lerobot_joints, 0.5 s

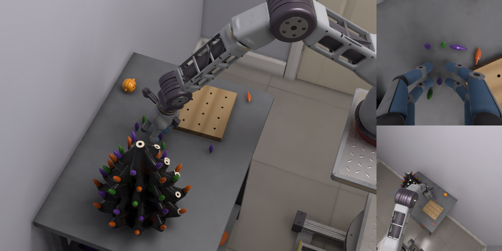R joints -23 49 93 -22 29 152, 914 217 36, 24 -9 -97, -35 -94 0, 24, tips 18 -20 146, 18 20 147, -18 20 147, -18 -20 146. Torso joints 385. Camera 486 1271 1545, 18 -58 -79, -93 -35 4
{"j1.pos": -23.1, "j2.pos": 49.4, "j3.pos": 92.6, "j4.pos": -22.0, "j5.pos": 28.7, "j6.pos": 151.9, "grip.pos": 19, "thumb_x.pos": 18.4, "thumb_y.pos": -20.0, "thumb_z.pos": 146.5, "index_x.pos": 18.4, "index_y.pos": 19.8, "index_z.pos": 146.6, "middle_x.pos": -18.4, "middle_y.pos": 20.1, "middle_z.pos": 146.8, "ring_x.pos": -18.4, "ring_y.pos": -20.1, "ring_z.pos": 146.3, "t1.pos": 385.4}

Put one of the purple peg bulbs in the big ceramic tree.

{"j1.pos": -23.0, "j2.pos": 49.8, "j3.pos": 92.4, "j4.pos": -22.1, "j5.pos": 28.5, "j6.pos": 151.9, "grip.pos": 19, "thumb_x.pos": 18.4, "thumb_y.pos": -20.2, "thumb_z.pos": 146.5, "index_x.pos": 18.4, "index_y.pos": 19.7, "index_z.pos": 146.6, "middle_x.pos": -18.4, "middle_y.pos": 19.6, "middle_z.pos": 146.1, "ring_x.pos": -18.4, "ring_y.pos": -20.5, "ring_z.pos": 146.9, "t1.pos": 385.4}
